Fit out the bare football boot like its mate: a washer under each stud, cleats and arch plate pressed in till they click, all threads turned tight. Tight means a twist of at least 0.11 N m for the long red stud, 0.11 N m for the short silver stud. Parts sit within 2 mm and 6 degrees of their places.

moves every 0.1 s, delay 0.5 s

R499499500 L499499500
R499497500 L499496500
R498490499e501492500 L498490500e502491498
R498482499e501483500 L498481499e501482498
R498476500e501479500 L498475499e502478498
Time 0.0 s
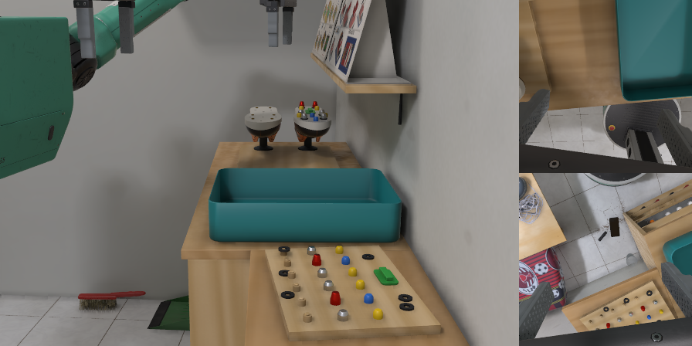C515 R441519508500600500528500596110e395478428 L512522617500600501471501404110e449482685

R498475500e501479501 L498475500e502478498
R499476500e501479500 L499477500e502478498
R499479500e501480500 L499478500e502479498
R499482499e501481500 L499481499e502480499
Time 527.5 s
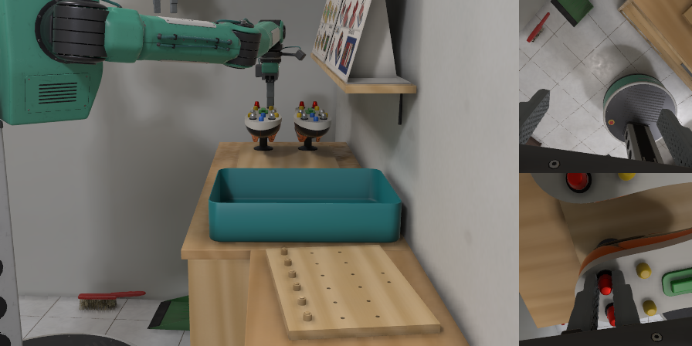C515 R507572733500600501474501403014e487523641 L426504773499600500555501416110e333464768

R500499497500518500500
hold
hold
R500498497500500500510
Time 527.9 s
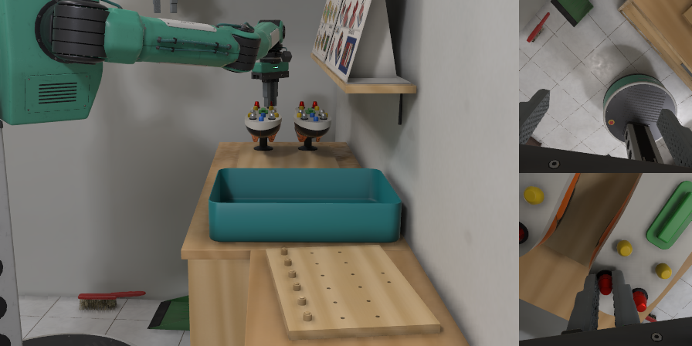C515 R507572733500600500418500443014e486524641 L426504773499600500555501416110e333464768

R500498497500500500509
hold
hold
R499499499500495500500
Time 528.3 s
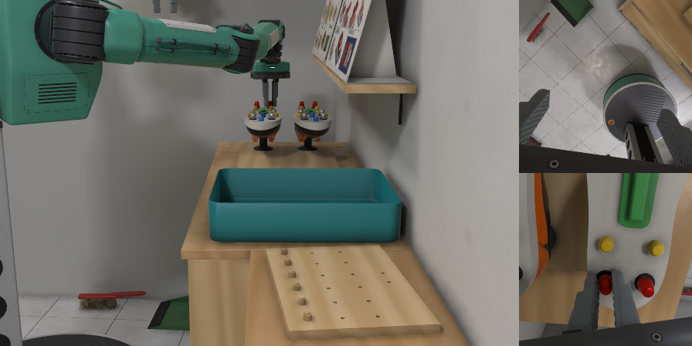C515 R507572733500600500403500475014e486525642 L426504773499600500555501416110e333464768

R499499499500475500500
R499499498501457500500
R500499498500450500500
R500499498500448500500
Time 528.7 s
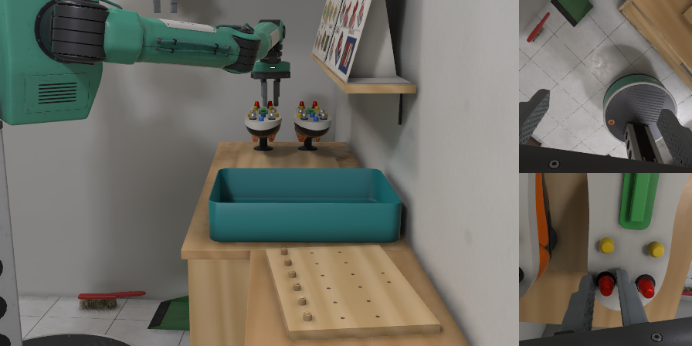C515 R507571733500600500403500475023e486525641 L426504772499600500555501416110e333464768

R499499498500447500500
R500499498500448500500
R499498499500449500500
R499499499500449500500
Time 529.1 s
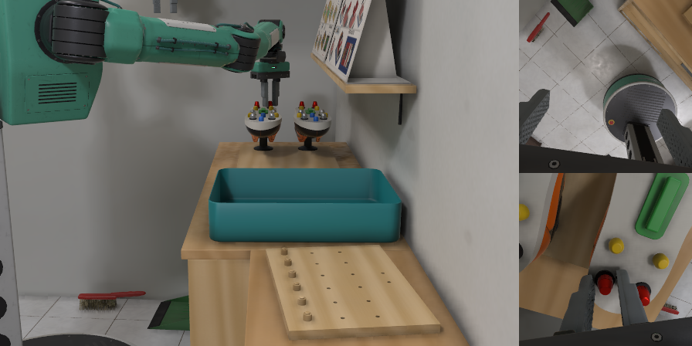C515 R507572733500600501424500435023e486524641 L426504773499600500555501416110e333464768

R499499498500448500500
R499498498500448500500
R500499498500448500500
R500499498500448500500
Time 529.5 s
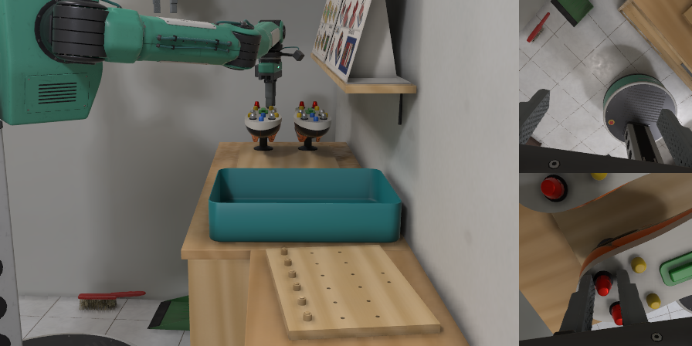C515 R507572733499600500494500400023e487522641 L426504773499600500555501416110e333464768

R499499498500448501500
R499499498500448501500
R500499498500448500500
R500499498501449500500
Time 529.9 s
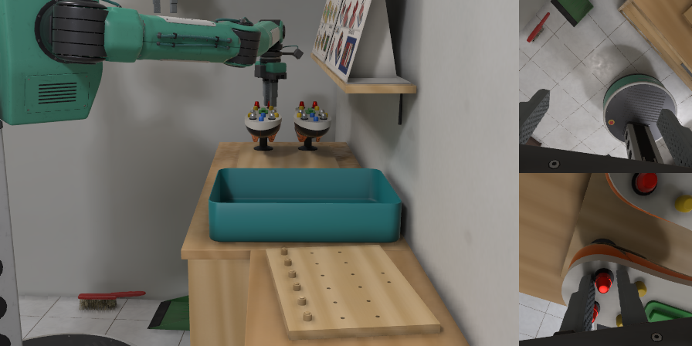C515 R507571733500600500567500426023e487521641 L426504773499600500555501416110e333464768

R499498499501448500500e498502503
R499498499500448500500
R499499498500448500500
R500499498500448500500
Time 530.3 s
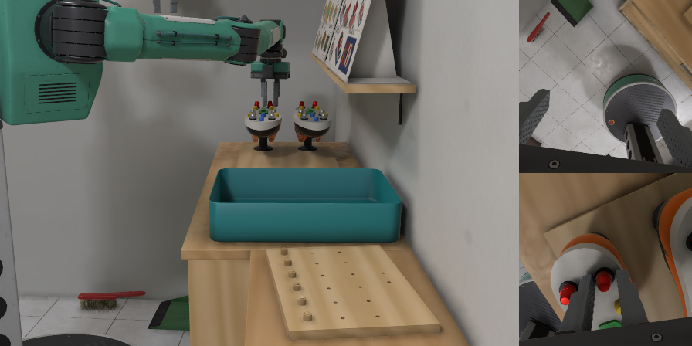C515 R507572733499600499600501497023e487520641 L426504773499600500555501416110e333464768

R500499498500448500500
R499499498500448500500
R499499498500448500500
R499499499500448500500
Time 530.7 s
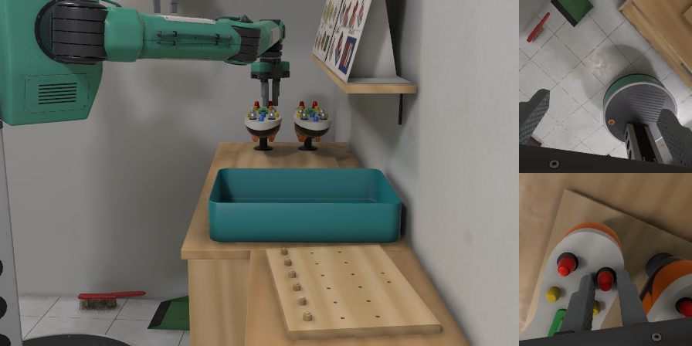C515 R507572733500600500572500569023e487520641 L426504773499600500555501416110e333464768

R500499499500448500500
R499499498500453500500
R499499498500472500500
hold
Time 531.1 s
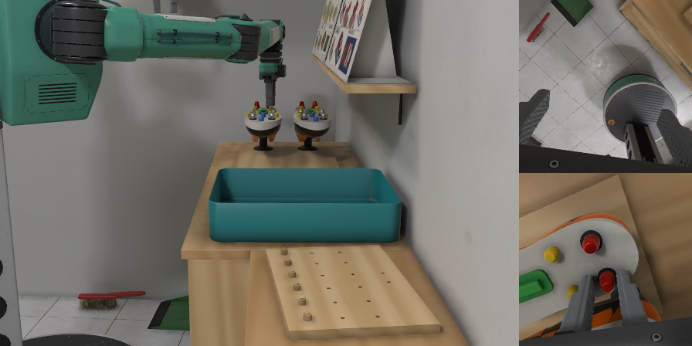C515 R507572733500600500500500600023e487519641 L426504773499600500555501416110e333464768

hold
R499499498500500500477
hold
hold
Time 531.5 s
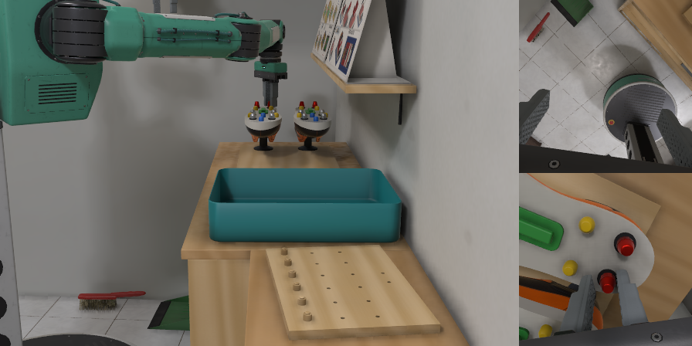C515 R507572733500600500435500576023e488518641 L426504773499600500555501416110e333464768

hold
R501499497500501500500
R501499497500515500500
R501499497500536500500
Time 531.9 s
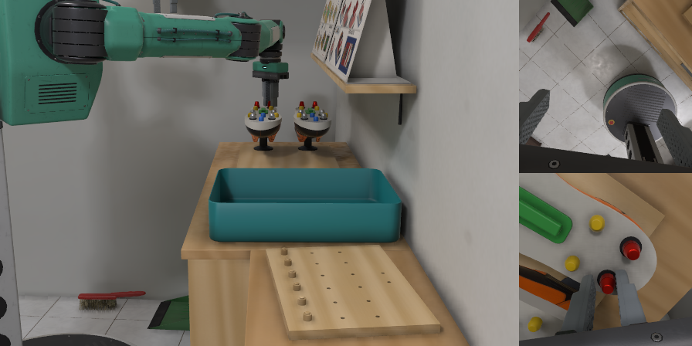C515 R507572733500600500432499573015e487518641 L426504773499600500555501416110e333464768

R501499497500548500500
R501499497500552500500
R501499496500553500500e497506504
R501499496500553500500
R501499496500553500500
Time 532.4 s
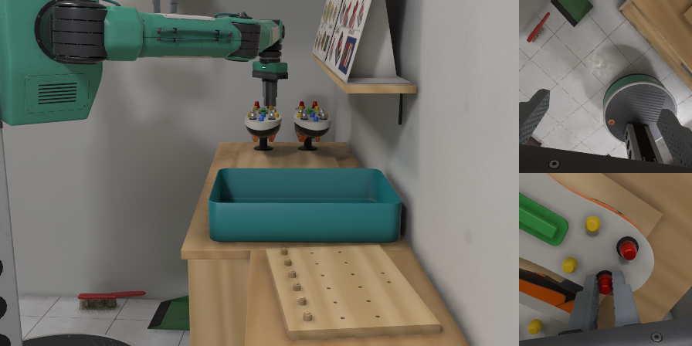C515 R507572733500600500439499579015e487518641 L425504773499600500555501416110e333464768

R501499496500554500500
R501499496500554500500
R501499495500553500500
R501499495499552500500
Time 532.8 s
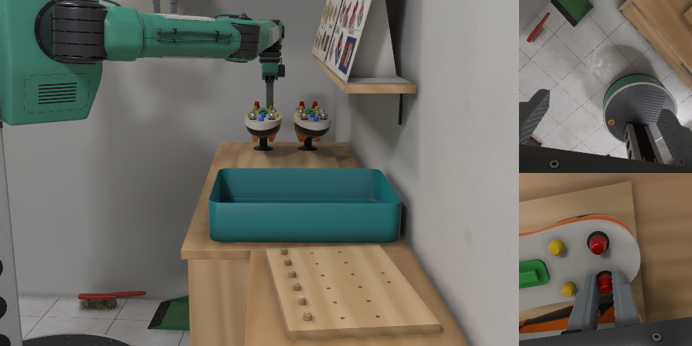C515 R507572734500600500520500598015e487520641 L426504773499600500555501416110e333464768

R501499495499553500500
R501499495499553500500
R500499495499553500500
R500499495499553500500
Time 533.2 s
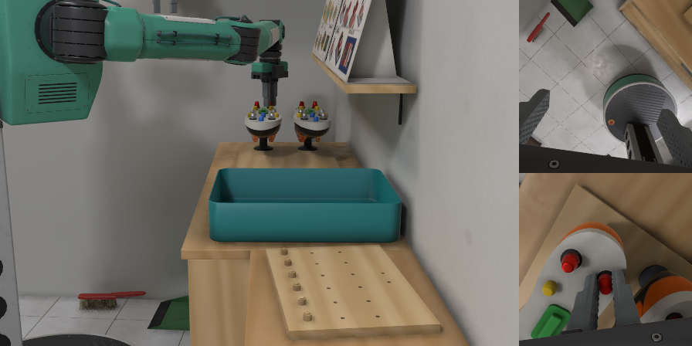C515 R507572734499600501584500554015e487520641 L426504773499600500555501416110e333464768

R500499495500553500500
R500499495500553500500
R500499495499553501500
R500499495499544501500
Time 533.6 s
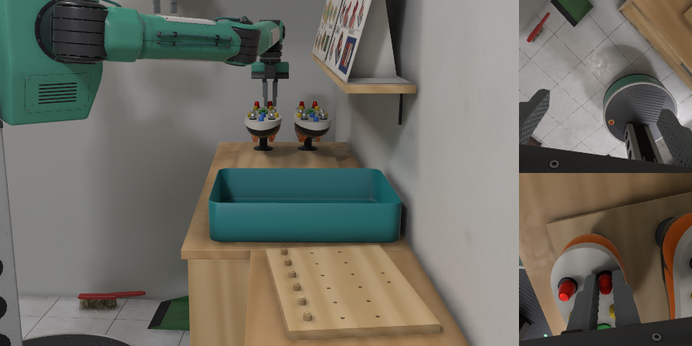C515 R507572734499600501599501487015e487521641 L426504773499600500555501416110e333464768

R499499496500530500500
R499499496500521500500
R499499496499518500500
R499499496499518500500
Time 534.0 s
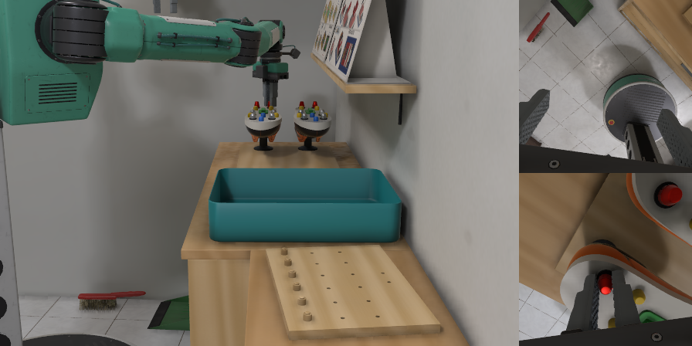C515 R507572734500600501552501414015e487522641 L426504773499600500555501416110e333464768

R499499496500518500500
R499499496500527501500
R499499496500541501500e496507504
R499499496500550500500
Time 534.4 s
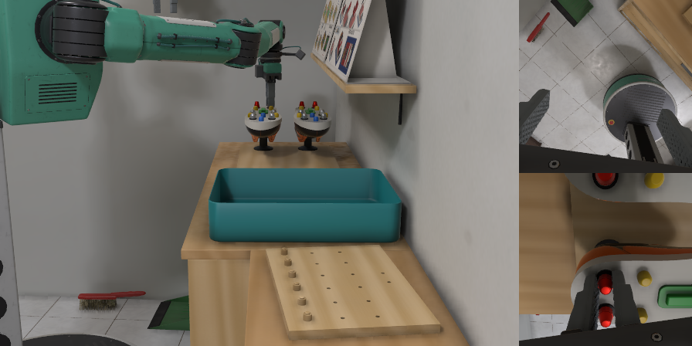C515 R507572734500600501511501401015e487522641 L426504773499600500555501416110e333464768

R499499496500553500500
R500499496500553501500
R500499497500553501500
R500499497500539500500
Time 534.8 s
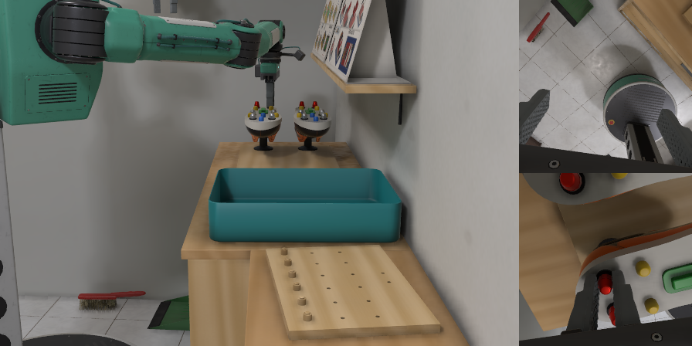C515 R507572733499600501474501404015e487523641 L426504773499600500555501416110e333464768

R500499497499517500500
R500499497499505500500
hold
R500499497500500500510
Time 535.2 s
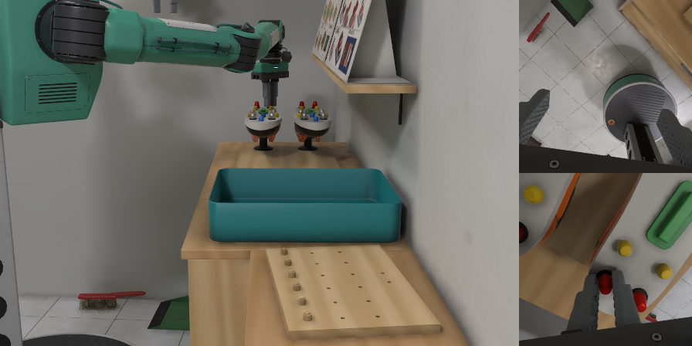C515 R507572733500600501413500451015e486525641 L426504773499600500555501416110e333464768

R500499497500500500508
hold
R499498498500486500500
R499498499500464500500
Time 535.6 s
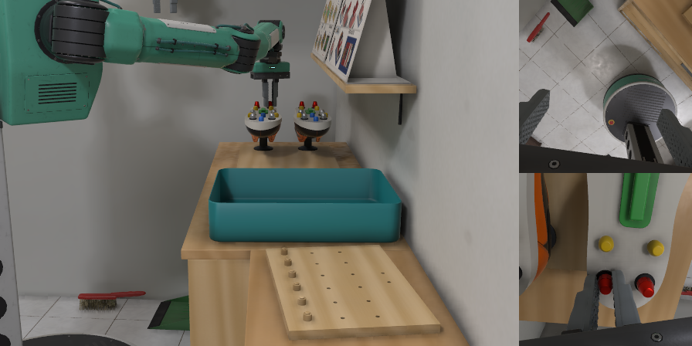C515 R507572733500600501403500475015e486525642 L426504773499600500555501416110e333464768

R500499498500451500500
R499499498500448500500
R499499498500448500500
R499499498500448500500
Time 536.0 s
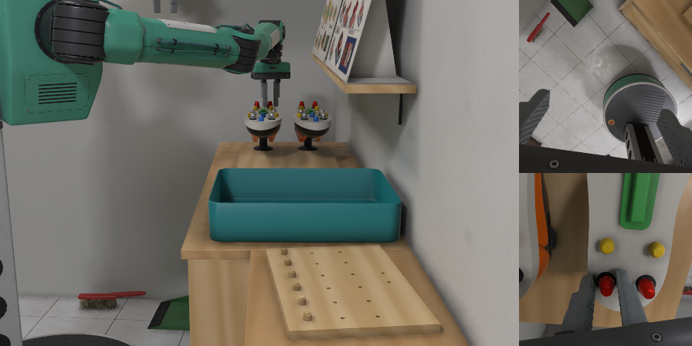C515 R507572733500600500404500472023e486525641 L426504772499600500555501416110e333464768

R500499499500448500500
R500499499500448500500
R499499498500447500500
R499498498500447500500
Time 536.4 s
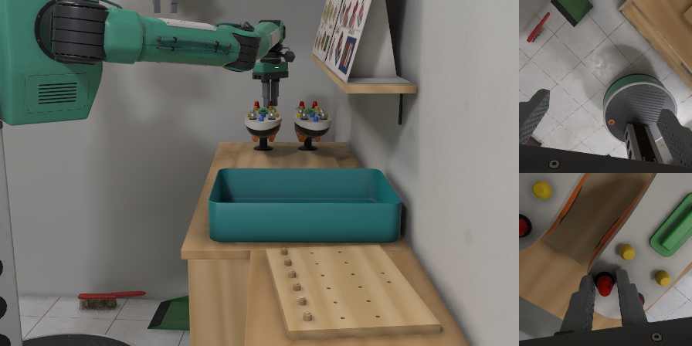C515 R507572733499600500439500421023e487524641 L426504773499600500555501416110e333464768

R500498498500448500500
R499499498500448500500
R499499498500448501500
R500499498500448501500
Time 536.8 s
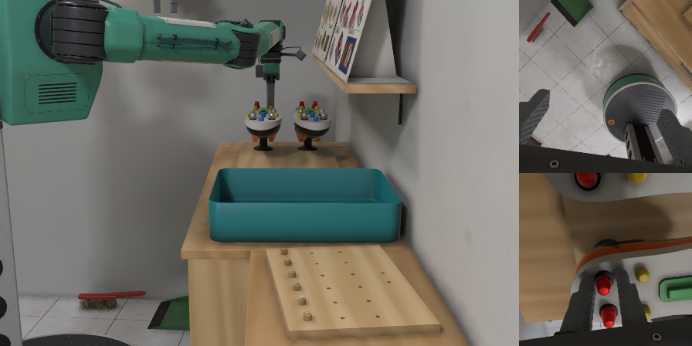C515 R507572733499600500514500401023e486522642 L426504773499600500555501416110e333464768

R500499499501448500500
R499499498501448500500
R499499498500448500500
R499498499500448500500e496501503
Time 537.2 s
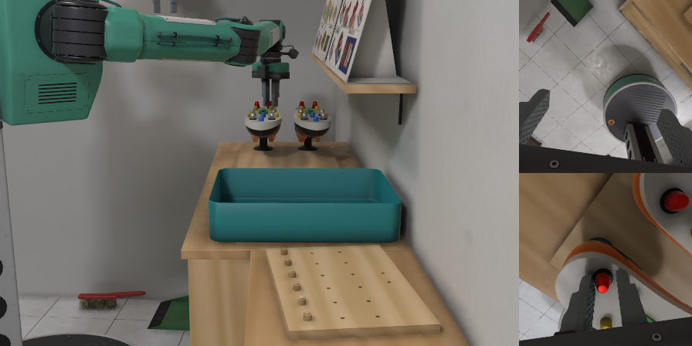C515 R507572733500600500582500442023e487521641 L426504773499600500555501416110e333464768

R499498499500448500500
R500499498500447500500
R500499498500447500500
R499499498500448500500
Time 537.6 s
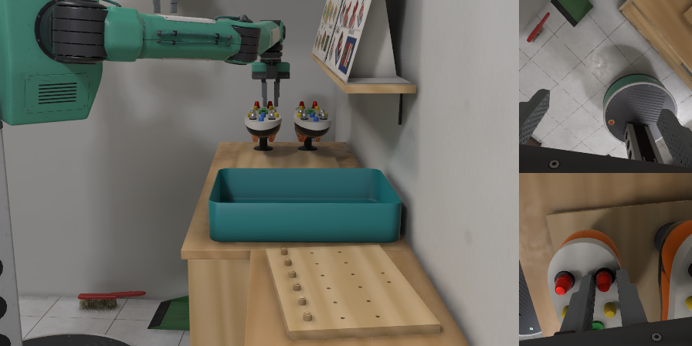C515 R507572733499600500596501528023e487520641 L426504773499600500555501416110e333464768

R499499498500448500500
R500499498500448500500
R500499498500448500500
R499499498500448500500
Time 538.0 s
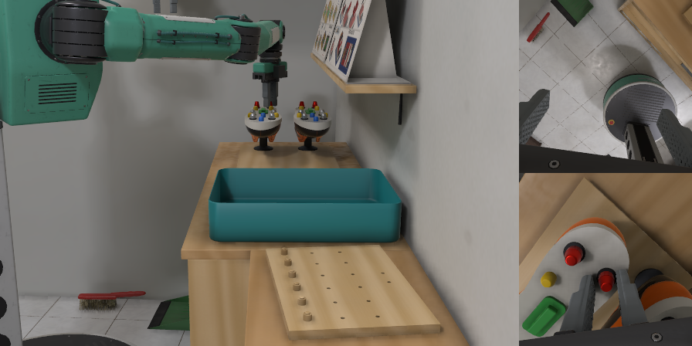C515 R507572733500600500546500589023e487519641 L426504773499600500555501416110e333464768

R499499499500461500500
R500499499500483500500
hold
R499499498
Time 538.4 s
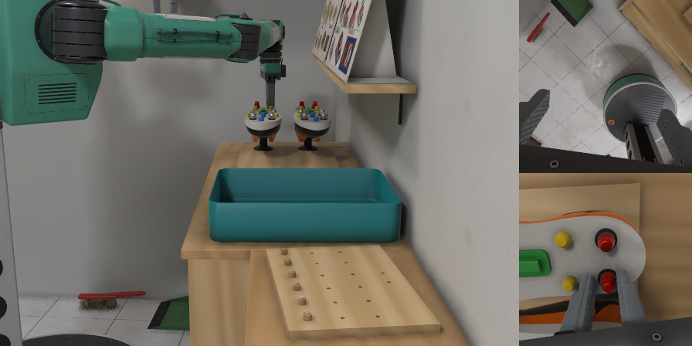C515 R507572733500600500468500595023e488519641 L426504773499600500555501416110e333464768

R499499498500500500477
hold
hold
hold
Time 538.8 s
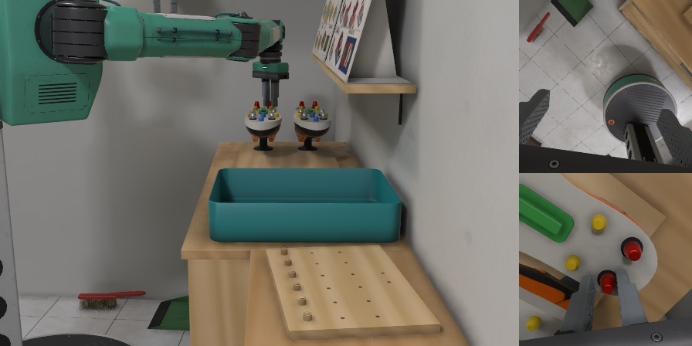C515 R507572733500600500430500571023e487518641 L426504773499600500555501416110e333464768

hold
R501499497500515500500
R501499497500537500500
R501499497500551500500
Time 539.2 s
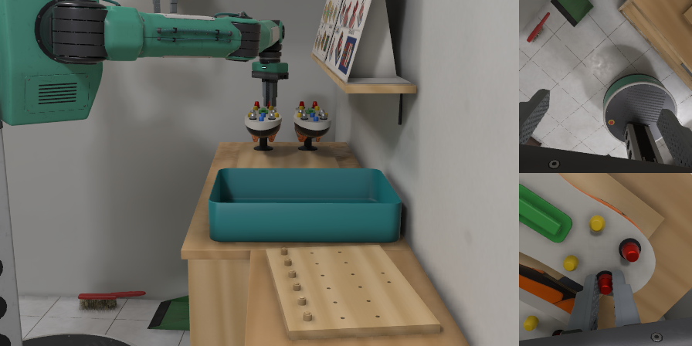C515 R507572733500600500430499571014e487518641 L425504773499600500555501416110e333464768

R501499497500555500500e496506504
R501499496500555500500
R501499496500555500500
R501499496500555500500
R501499496500555500500
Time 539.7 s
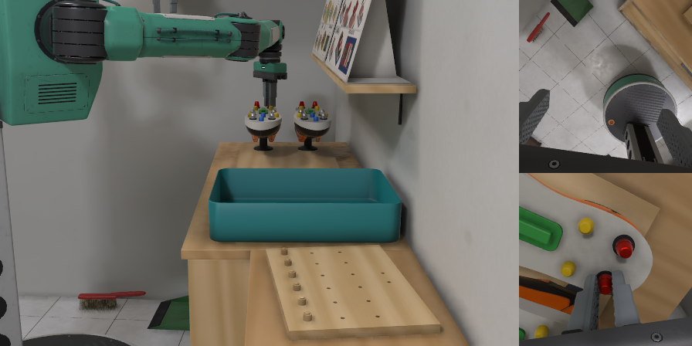C515 R507572733500600500460499592014e487518641 L425504773499600500555501416110e333464768

R501499495500555500500
R501499495500555500500
R501499495499555500500
R501499495499555500500
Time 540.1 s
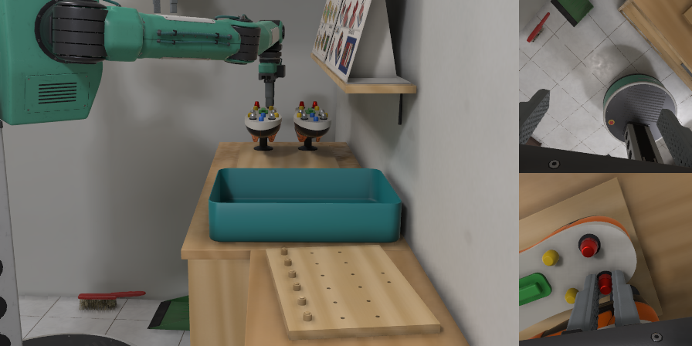C515 R507572734499600500531500595014e487520641 L426504773499600500555501416110e333464768

R501499495499555500500
R500499495499555500500
R500499495499555500500
R500499495499555500500
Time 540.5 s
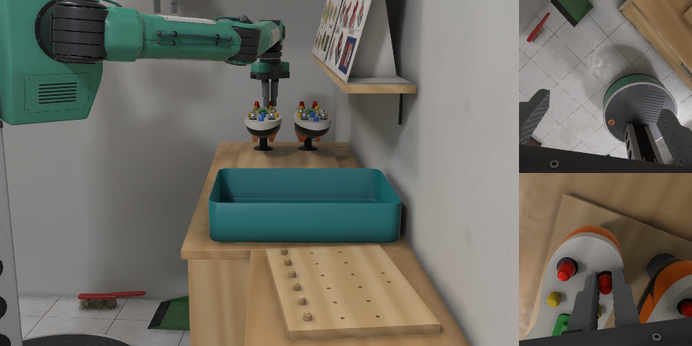C515 R507572734499600501595501532014e487521641 L426504773499600500555501416110e333464768

R500499495499555501500
R500499495500555501500
R500499495500554500500
R499499495500552500500
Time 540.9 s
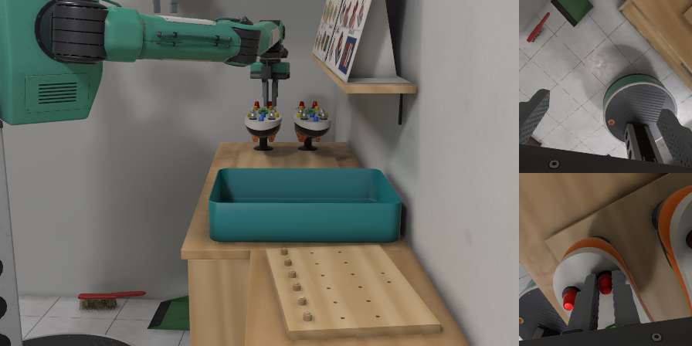C515 R507572734500600501588501452014e487521641 L426504773499600500555501416110e333464768

R499499496500542500500e496507504
R499499496500529501500e496505506
R499499496500521501500
R499499496500519500500
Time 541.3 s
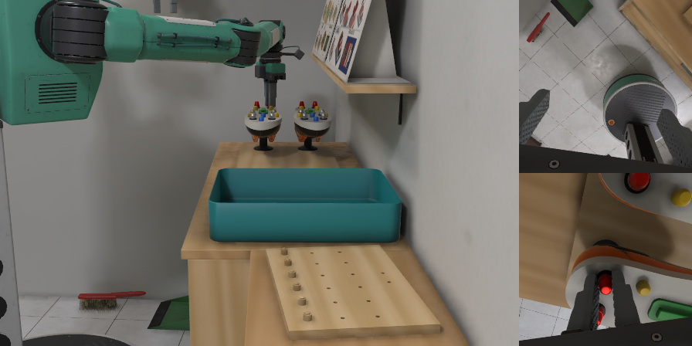C515 R507572734500600501524501403014e487522641 L426504773499600500555501416110e333464768

R499499496500519500500
R499499496500519500500
R500499496500519500500
R500499496500519500500
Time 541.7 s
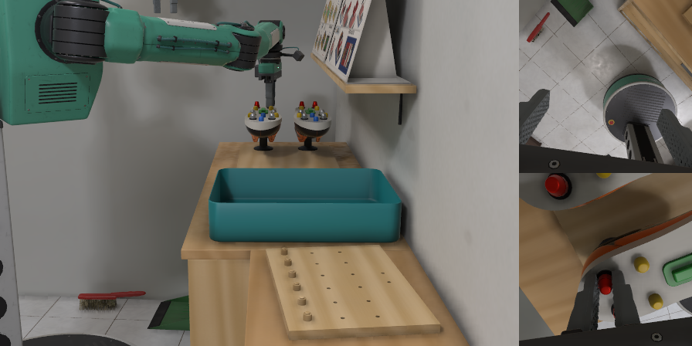C515 R507572733499600501469501405014e487523641 L426504773499600500555501416110e333464768

R500499496500519500500
R499499497500518500500
R499499497500515500500
R499499498500497500500
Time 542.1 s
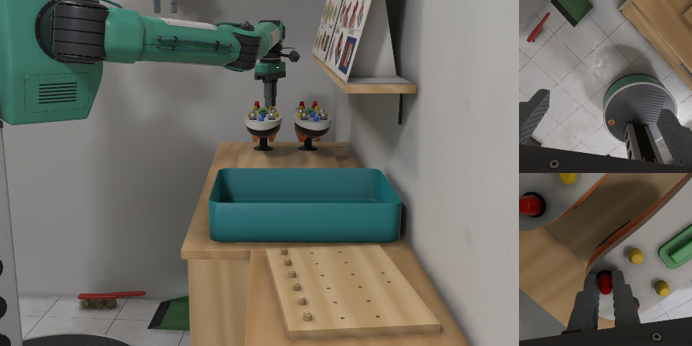C515 R507572733500600501444501417014e487524641 L426504773499600500555501416110e333464768

R499499498500491500500
hold
hold
hold
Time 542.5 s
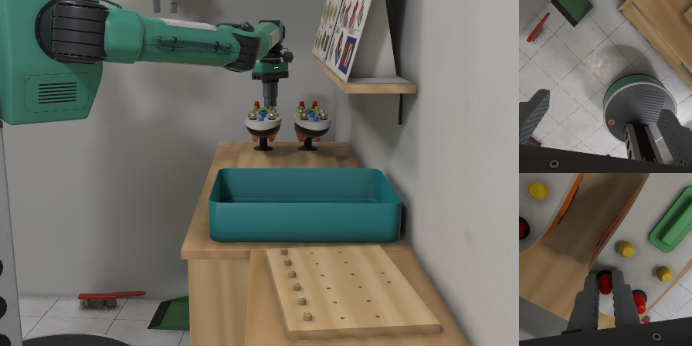C515 R507572733500600501424500435014e486524641 L426504773499600500555501416110e333464768

R500499497500507500500
R500499498500514500500
R500499498500518500500
R499499498501517500500
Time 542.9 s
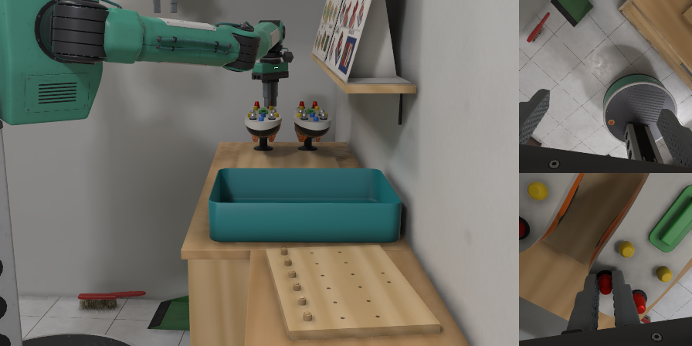C515 R507572733500600501428500431014e486524641 L426504773499600500555501416110e333464768

R499499498501510500500
R499499498500504500500
hold
hold
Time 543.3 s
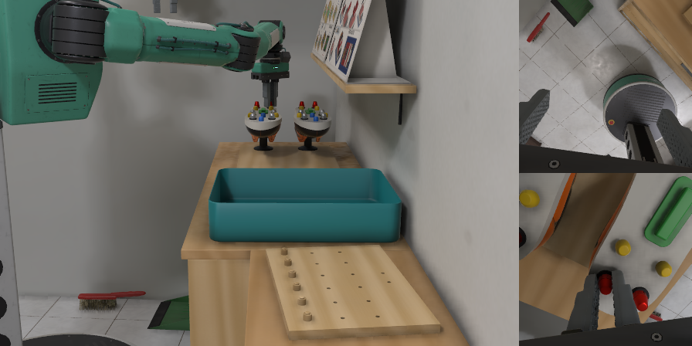C515 R507572733500600500417500444015e486524642 L426504773499600500555501416110e333464768

R500499498500500500510
R500499498500500500508
hold
hold
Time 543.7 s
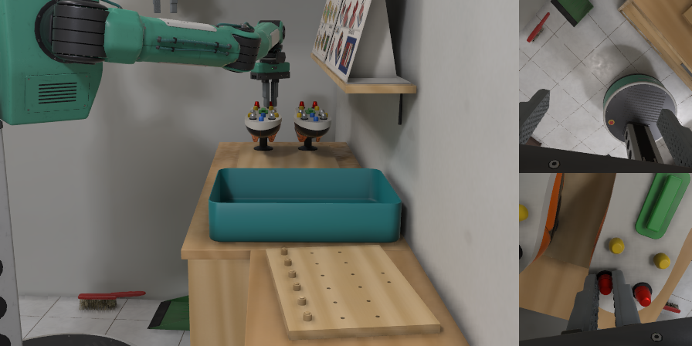C515 R507572733500600501412500452015e486524641 L426504773499600500555501416110e333464768

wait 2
R499486498500499500500
R498473498500497500500
R492463493500497500500
R485459487500498500500
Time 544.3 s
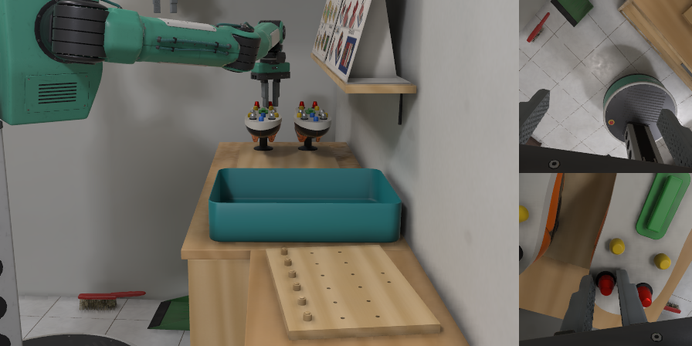C515 R507572733500600501412500452023e486524641 L426504773499600500555501416110e333464768

R482460484
R483464485
R486472488500502500500
R489480491500504500500
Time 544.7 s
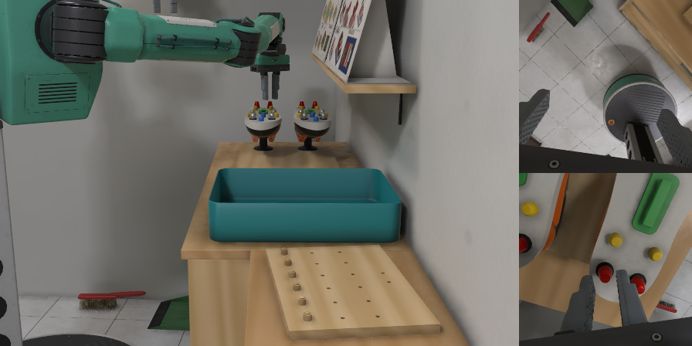C515 R506562732500600500414500449023e488519640 L426504773499600500555501416110e333464768

R494490495500503501500
R498496497
hold
hold
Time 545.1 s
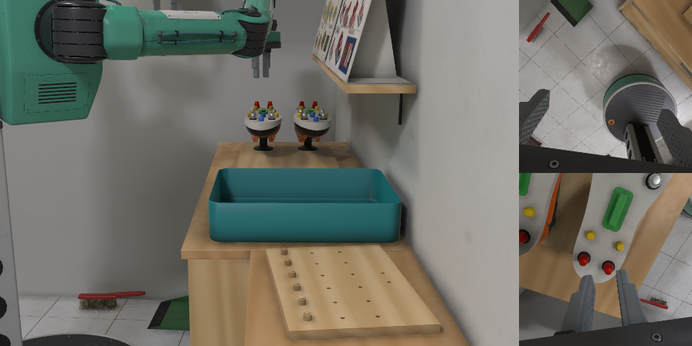C515 R499547726500600501414501449023e492514635 L426504772499600500555501416110e333464768

hold
hold
hold
hold
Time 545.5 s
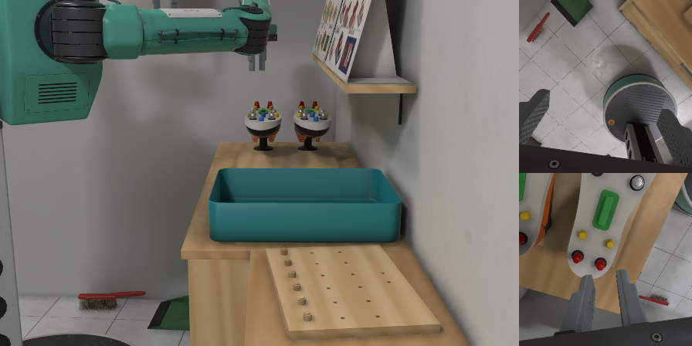C515 R497544725500600501413500451023e493513634 L426504773499600500555501416110e333464768

hold
hold
hold
hold
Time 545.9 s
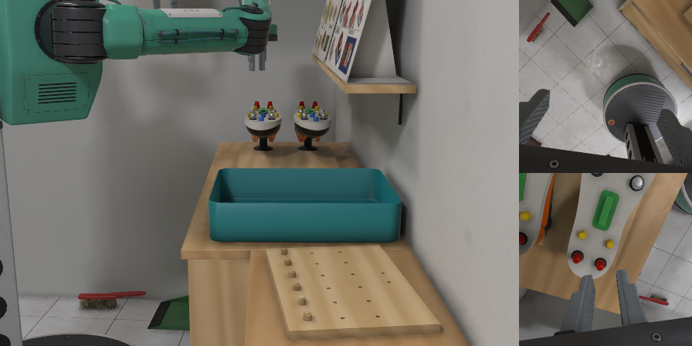C515 R497544725499600500413500451023e493513634 L426504773499600500555501416110e333464768

hold
hold
hold
hold
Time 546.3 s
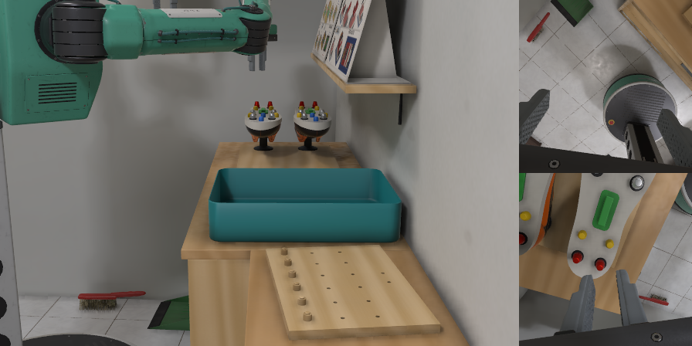C515 R497544725499600500413500451023e493513634 L426504773499600500555501416110e333464768

done
